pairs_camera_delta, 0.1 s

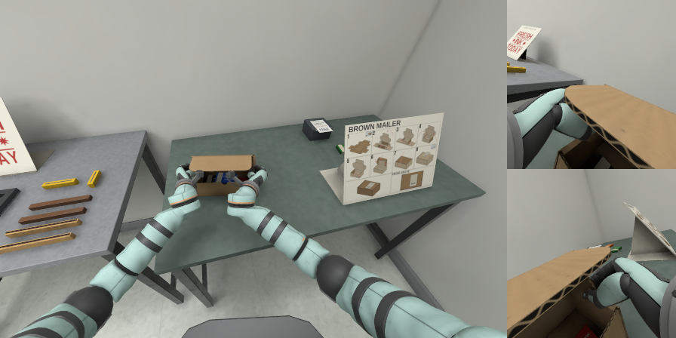R -2 1 692, -30 -32 90, 92 -34 19, 0, tips 10 36 103, 17 48 106, 4 47 104. L -220 -6 695, 34 -30 89, 89 39 -21, 0, tips 17 -33 103, 17 -45 105, 3 -43 106. Base. Head -2 39. Camera 596, 0 -71 -71

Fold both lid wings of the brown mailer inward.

R: position x=-3 y=+0 z=+1 rotation rx=-0.4 ry=-0.4 rz=-0.7 thumb thumb_x=+1 thumb_y=-1 thumb_z=+0 index index_x=+1 index_y=+1 index_z=+0 middle middle_x=+0 middle_y=+1 middle_z=+0 | L: position x=+5 y=+1 z=+3 rotation rx=-0.3 ry=+1.3 rz=+0.7 thumb thumb_x=+0 thumb_y=+1 thumb_z=+0 index index_x=+0 index_y=-1 index_z=+0 middle middle_x=+3 middle_y=-2 middle_z=+0 | base forward=+0 left=+0 turn_left=+0.0
